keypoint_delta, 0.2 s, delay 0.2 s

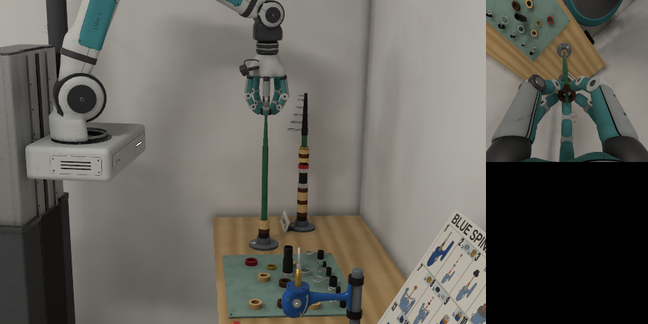R 65 294 1735, 0 100 7, 4 -7 100, 27, tips 0 -22 146, 21 -7 146, 12 18 146, -13 17 146, -21 -7 146. Camera 681, 0 25 97, 100 -1 0

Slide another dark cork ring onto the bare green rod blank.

R498562464504495583502479549t500502500i498501499m499498499r502498499l501500499
